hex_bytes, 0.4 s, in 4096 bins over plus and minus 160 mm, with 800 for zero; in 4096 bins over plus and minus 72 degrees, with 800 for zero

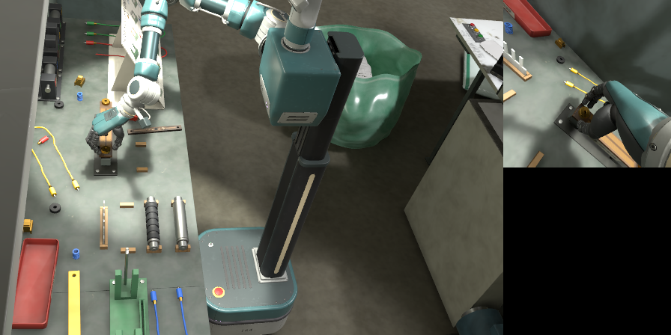R -197 1295 1249, 0 100 0, -94 0 -35, 33, tips 15 22 124, 24 71 125, 7 71 125, -10 40 66, -22 39 59. Base. Camera 1389, 13 72 69, 98 -18 0

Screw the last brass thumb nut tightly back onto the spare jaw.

7FB812807800800800A87800800800800800800800800800800800800800800800800800800
